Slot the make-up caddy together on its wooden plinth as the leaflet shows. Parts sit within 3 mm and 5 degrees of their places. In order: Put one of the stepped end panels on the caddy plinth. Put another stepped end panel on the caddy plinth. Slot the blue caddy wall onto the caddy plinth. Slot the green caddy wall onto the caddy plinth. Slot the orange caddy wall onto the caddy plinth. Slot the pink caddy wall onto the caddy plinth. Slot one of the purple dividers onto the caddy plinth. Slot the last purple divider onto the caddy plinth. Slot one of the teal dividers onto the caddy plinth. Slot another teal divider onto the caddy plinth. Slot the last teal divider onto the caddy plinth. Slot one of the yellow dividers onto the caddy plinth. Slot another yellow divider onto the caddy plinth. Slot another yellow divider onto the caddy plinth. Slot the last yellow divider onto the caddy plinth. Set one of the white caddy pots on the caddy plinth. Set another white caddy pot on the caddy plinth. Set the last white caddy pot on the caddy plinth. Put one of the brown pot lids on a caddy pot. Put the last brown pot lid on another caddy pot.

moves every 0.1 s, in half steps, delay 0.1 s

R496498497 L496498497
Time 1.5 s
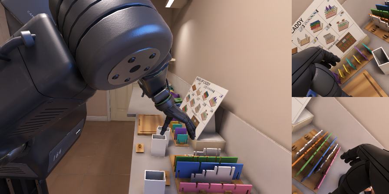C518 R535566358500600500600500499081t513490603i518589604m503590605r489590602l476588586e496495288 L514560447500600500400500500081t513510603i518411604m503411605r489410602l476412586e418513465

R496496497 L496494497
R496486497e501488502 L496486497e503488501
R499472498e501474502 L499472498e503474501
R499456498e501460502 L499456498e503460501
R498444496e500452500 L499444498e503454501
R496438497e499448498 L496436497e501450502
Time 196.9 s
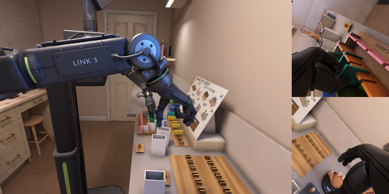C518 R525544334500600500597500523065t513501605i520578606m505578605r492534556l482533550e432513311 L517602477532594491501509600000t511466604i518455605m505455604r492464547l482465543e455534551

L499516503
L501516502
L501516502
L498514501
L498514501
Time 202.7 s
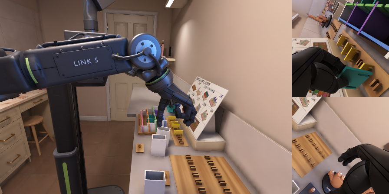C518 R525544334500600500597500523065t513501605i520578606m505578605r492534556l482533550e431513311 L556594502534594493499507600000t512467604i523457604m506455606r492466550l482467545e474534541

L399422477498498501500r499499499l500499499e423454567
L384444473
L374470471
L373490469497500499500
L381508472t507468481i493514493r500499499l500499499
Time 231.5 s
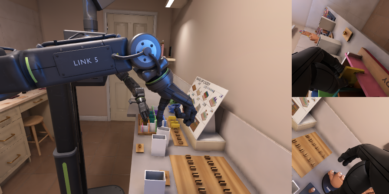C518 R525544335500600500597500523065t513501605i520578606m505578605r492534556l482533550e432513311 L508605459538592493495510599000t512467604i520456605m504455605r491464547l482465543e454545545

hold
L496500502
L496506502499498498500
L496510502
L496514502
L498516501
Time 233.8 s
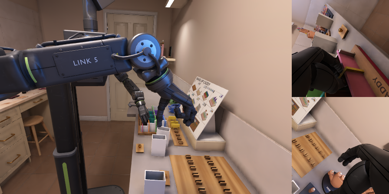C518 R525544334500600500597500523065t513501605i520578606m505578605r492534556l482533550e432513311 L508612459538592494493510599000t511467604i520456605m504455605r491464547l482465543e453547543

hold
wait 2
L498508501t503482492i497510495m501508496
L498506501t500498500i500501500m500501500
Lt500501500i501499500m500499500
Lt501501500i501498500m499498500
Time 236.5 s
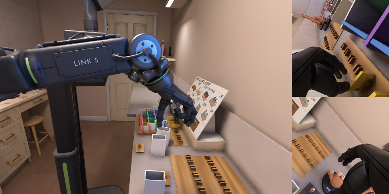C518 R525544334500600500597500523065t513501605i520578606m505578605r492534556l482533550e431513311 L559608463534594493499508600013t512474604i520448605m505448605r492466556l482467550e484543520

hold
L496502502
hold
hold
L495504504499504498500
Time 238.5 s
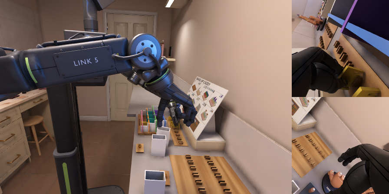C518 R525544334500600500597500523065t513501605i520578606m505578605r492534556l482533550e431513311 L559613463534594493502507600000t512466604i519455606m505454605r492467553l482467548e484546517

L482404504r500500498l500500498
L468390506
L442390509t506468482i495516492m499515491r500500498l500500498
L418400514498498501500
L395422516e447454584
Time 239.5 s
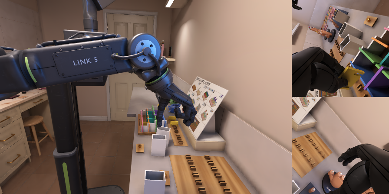C518 R525544334500600500597500523065t513501605i520578606m505578605r492534556l482533550e431513311 L531582468535593494499507600000t511467604i519456606m504454605r492466548l482465543e468529547

L383538515498498501500
L404548512498498501500
L435548508
L462542504
L481528502
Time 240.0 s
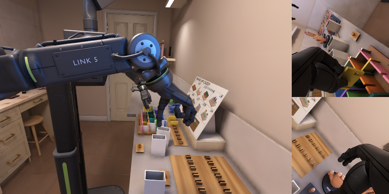C518 R525544335500600500597500523065t513501605i520578606m505578605r492534556l482533550e432513311 L509589470535593493497508600000t511466604i519456606m504454605r492465547l482465543e452530554

hold
hold
hold
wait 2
L499500503501498502500
L499502503499496503500
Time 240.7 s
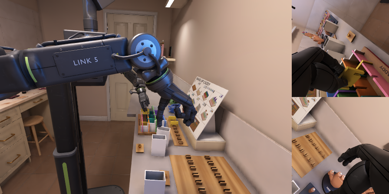C518 R525544335500600500597500523065t513501605i520578606m505578605r492534556l482533550e432513311 L506593471535594493497508600000t511466604i519456606m504454605r492465547l482465543e451532554

hold
L498502501498496501500
L498502501499496503500
L498502501497496504500
L498502501
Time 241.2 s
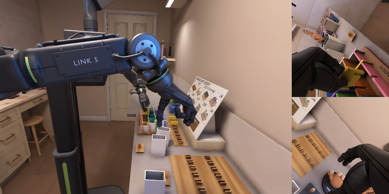C518 R525544335500600500597500523065t513501605i520578606m505578605r492534556l482533550e432513311 L507593471533594494494509599000t511466604i519456606m504454605r492465547l482465543e451532554

L498502501498496501500
L498504501499496503500
L498506501
L498508501498498501500
L496510502
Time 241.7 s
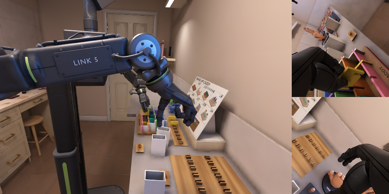C518 R525544335500600500597500523065t513501605i520578606m505578605r492534556l482533550e432513311 L507594471531595493492510599000t511466604i519456606m504454605r492465547l482465543e450532553

L496512502
L498514501t505469482r499499499
L498514501
L498514501
L498514501
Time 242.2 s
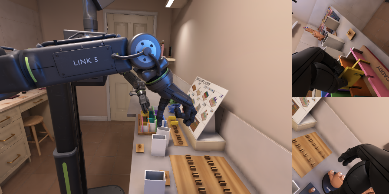C518 R525544335500600500597500523065t513501605i520578606m505578605r492534556l482533550e432513311 L507597471531595493491510599000t511466604i519456606m504454605r491464547l482464543e450534553

L498514501
L498514501
L498516501
L499518503
L499518503
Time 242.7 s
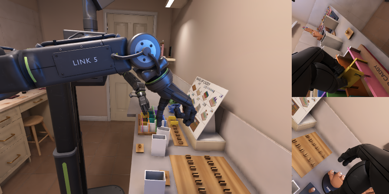C518 R525544334500600500597500523065t513501605i520578606m505578605r492534556l482533550e432513311 L507600471532595493491510599000t511466604i519455606m504454604r491464547l482464542e450535552

L498518501
L498518501
L498518501
L498516501
L499516503
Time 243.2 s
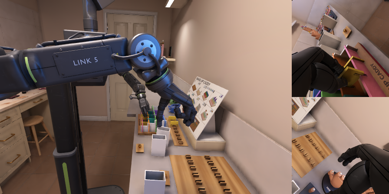C518 R525544334500600500597500523065t513501605i520578606m505578605r492534556l482533550e432513311 L507603471532595493491510599000t511466604i519455606m504454604r491464547l482464542e451536551

L499516503
L501516502
L501518502
L501518502
L499518503
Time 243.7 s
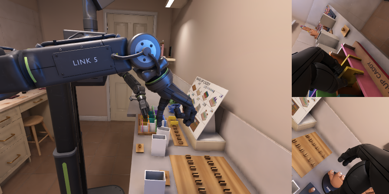C518 R525544334500600500597500523065t513501605i520578606m505578605r492534556l482533550e432513311 L507606471532595493491510599000t511466604i519456606m504454604r491464547l482464542e451537550

L498516501
L498516501
L498516501
L498516501
L498516501
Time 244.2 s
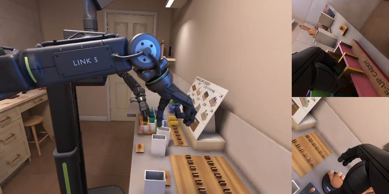C518 R525544334500600500597500523065t513501605i520578606m505578605r492534556l482533550e432513311 L507609471532595493491511599000t511466604i519456606m504454605r491464547l482464542e452538550

L498516501
L498514501
hold
hold
hold
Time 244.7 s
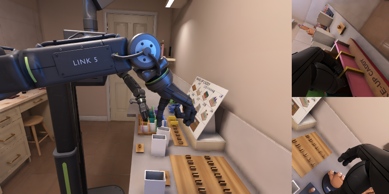C518 R525544334500600500597500523065t513501605i520578606m505578605r492534556l482533550e432513311 L507612471532595493491511599000t511466604i519455606m504454605r491464547l482464542e452539549

R506504513499494498500t500501500m500498500 L499502503t505473487i497516493m500514492
R515510528497486499500t500507500i500494500m500493500 L499500503t502488496i499507498m501506497
R529520548496476497500t500512500i500490500m500488500 Lt499500500i499500500m499500500
R541526565494468496500t500511500i500490500m500488500 Lt499501500i498499500m498499500
R549532581493462494500t500511500i500490500m500488500 Lt499501500i500498500m499498500
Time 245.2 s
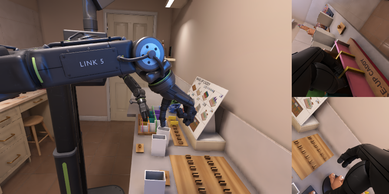C518 R528545338501600499596499530053t513507605i520573606m505572605r492534556l482533550e435512310 L507611471532595493491510599001t511468604i519455606m505453605r491464547l482464542e452539549

R555536589495458494500t500510500i500489500m500488500e590486485 L498498501t500502499i500498499m499498499
R558540596494456492500t500510500i500487500m500488500e601484488 L498484501t500504499i500494500m499496500e503490505
R558542601494454492500t500510500i500493500m500495500e609478493 L498464501t501505500i500494499m500495500r500500501l500501501
R555542604496454491500t500504500i500493500m500496500e618472502 L498442505501496502500i500496500m501497501r500502505l500501503
R554544607496454491500t500504500 L497428512501492502500t502502501i501499500r500501504l501502506
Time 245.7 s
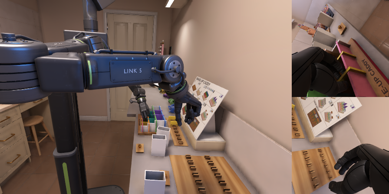C518 R541554359506600495580498560018t513524605i520556606m505554605r492534556l482533550e460507308 L507608471532595493491510599012t511473604i519448605m503448605r491464547l481465543e452537551

R552546611496454491500t500504499i500495499m500496499 L495422531500480504500i501500500m501501500r500501506
R551548613498454490500t500502500i500499500m500499500 L493424547501468506500m501501500l500500502
R546550618498456490500 L491428561499460507500r500501504l500500501
R542548619499458489500i500501500m500501500e632482555 L492434568500456509500r500500502l500500501
R539550621498458490500e628486566 L493436570500454509500
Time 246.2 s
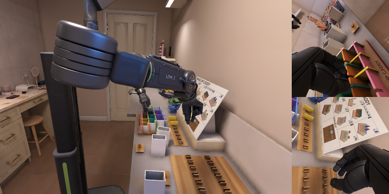C518 R552564380513599495558496581012t513527605i520552606m505551605r492534556l482533550e482502312 L507594478529596498475509596013t512474605i520448605m505448605r491466554l482466548e445531556

R534550621500460491500e621494574 L494438571500454509500
R528552622500462491500e611502583 L494442571499454507500l500500501
R523550624500464491500e604506591 L493444570499454507500
R518550624500466491500 L493444570499454507500
R514552624501468493500 L491444570497454508500l501501500
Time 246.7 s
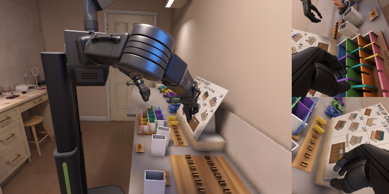C518 R560576408520598500530494595013t513526605i520552605m505552605r492534556l482533550e511501332 L505580495521598507441507580013t513474605i520448605m505448605r491466555l482467550e431518562

R507552625501470493500 L491446570497454508500
R503552624503472492500 L491446570495454509500
R500552623503476492500 L493446570494454507500
R496554623502478495500e548540612 L493448570494454507500
R494554624502480495500e539542616 L493448570496454506500
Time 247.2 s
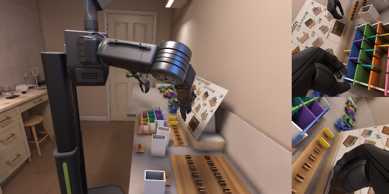C518 R562588435524597505509493599013t513526605i520552605m505552605r492534556l482533550e524509354 L504568510512599510417505555013t513474605i520448605m505448605r491466555l482468550e420506563

R491554623502482495500e531544618 L494448571494454505500
R489556622503486496500e519550617 L494448571494454505500
R487556619503488496500e509556615 L494448571494454505500
R486554608503492496500e500556608 L493448570494454505500
R487552594501494497500 L491450570493454503500
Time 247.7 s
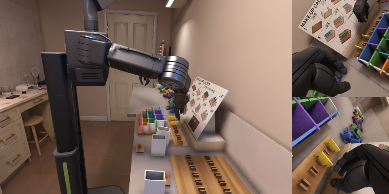C518 R560599459525596508498492600013t513526605i520552605m505552605r492534556l482533550e528517374 L502558524505600508404503527013t513474605i520448605m505448605r491466555l482468550e413498562

R489546567 L490450569493454503500
R493536543 L492450568493454503500
R498520519 L492452563493456503500
R498510505502500499500 L494456558494460501500
L493466547496468500500
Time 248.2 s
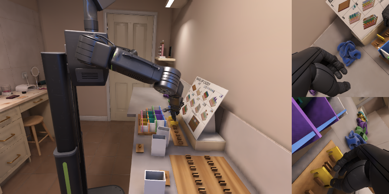C518 R559608473526596509495492600013t513526605i520552605m505552605r492534556l482533550e526526389 L501548540501600503400501493013t513474605i520448605m505448605r491466555l482468550e406492559

L494474534496476500500
L495484518
hold
hold
L499498498
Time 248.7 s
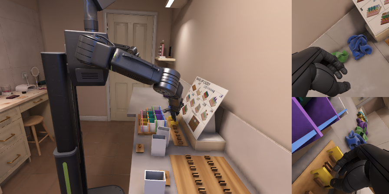C518 R559609473526596509494492600013t513526605i520552605m505552605r492534556l482533550e526527389 L500543547500600500403500477013t513474605i520448605m505448605r491466555l482468550e404490558

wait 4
R498496496 L499498494
R497496495
hold
hold
hold
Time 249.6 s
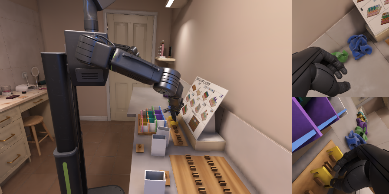C518 R559609473526596509495492600013t513526605i520552605m505552605r492534556l482533550e526527388 L500543547500600500403500477013t513474605i520448605m505448605r491466555l482468550e404490558

R499512498500502500500
R500524500500504500500
R500532500
R499528498t500504500i500497500m500498500
R498520496t500506500i500495500m500495500
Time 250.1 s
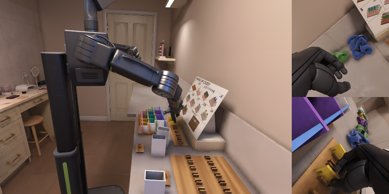C518 R559613473526596509496492600012t513527605i520551606m505552605r492534556l482533550e524531390 L500543547500600500403500477013t513474605i520448605m505448605r491466555l482468550e404490558

R496510497t500506500i500494500
Rt500506500i500494500m500495500
Ri500494500m500495500
Rt500507498i499496499m500498499
Rt502520491i497491495m499493495r500500498l501501498
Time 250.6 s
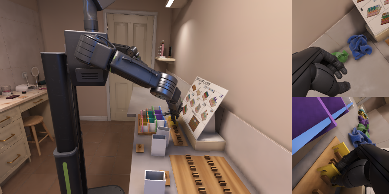C518 R559614473526596509496492600002t513532606i521546607m506546606r492534556l482533550e524533390 L500543547500600500403500477013t513474605i520448605m505448605r491466555l482468550e404490558

Rt504531483i496485492m499488492
R499496498t505533480i496483490m499485491r500500497l501500498
R499482498t505532481m497484491l500500498
R496466497r500500498l500500498
R495442498t505531482i496482491r500500498l500500498e523442493
